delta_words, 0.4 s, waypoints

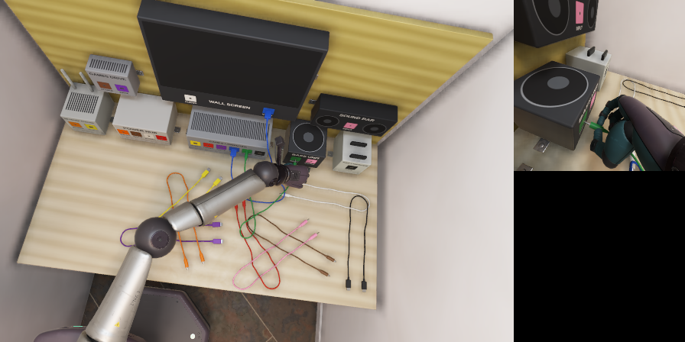R 253 1109 386, 7 91 42, 99 -1 -15, 0, tips 19 35 106, 20 55 108, 7 45 62, -10 43 56, -22 42 51. Base. Camera 1158, 10 94 32, 99 -11 0

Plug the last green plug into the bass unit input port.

R right 1 up 5 away 7 tipaway 1 close 1t501508496i501492495m500500500r500500499l500499500 B500500500
